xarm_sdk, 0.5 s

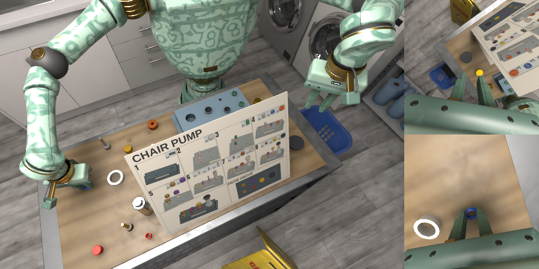R 530 -509 27, 0 0 -100, -6 -100 0, 22. L 540 185 256, 0 -1 -100, -55 -84 1, 24. Base. Camera 817 -162 729, -48 8 -87, 22 98 -3
right.set_servo_cartesian([529.6, -509.2, 26.8, 180.0, 0.2, -3.3])
right.set_gripper_position(166)
left.set_servo_cartesian([540.5, 185.2, 255.5, 179.7, -0.2, -33.4])
left.set_gripper_position(183)
base.move(0.0, 0.0, 0.0)

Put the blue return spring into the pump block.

right.set_servo_cartesian([528.2, -504.7, 44.5, 180.0, 0.1, -3.3])
right.set_gripper_position(150)
base.move(-0.1, -0.1, 0.0)
